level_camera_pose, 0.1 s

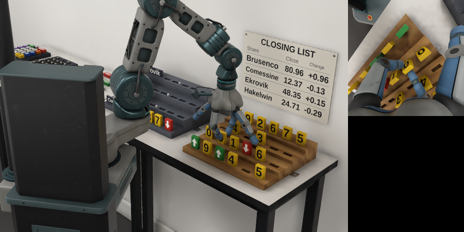R 166 735 1489, 0 100 0, 71 0 70, 21, tips 0 -20 157, 124 0 138, 0 20 158, -124 0 138. Base. Camera 764, 0 41 91, 100 -1 0
R542684622500600500571500570021t500500500i500500500m500500500r500500500 B500500500

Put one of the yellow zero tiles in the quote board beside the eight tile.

R542685622500600500571500570021
